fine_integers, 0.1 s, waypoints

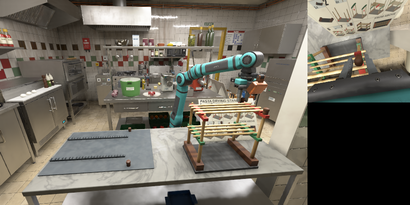R 670 37 329, -1 0 -100, 33 94 0, 35. Base. Camera 1146 -753 589, -85 40 -34, 42 91 0
67005,3680,32923,-5226,-30919,-32,3537,0,0,0

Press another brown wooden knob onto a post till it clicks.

67016,3691,32895,-5245,-31035,-9,3537,69,-71,0
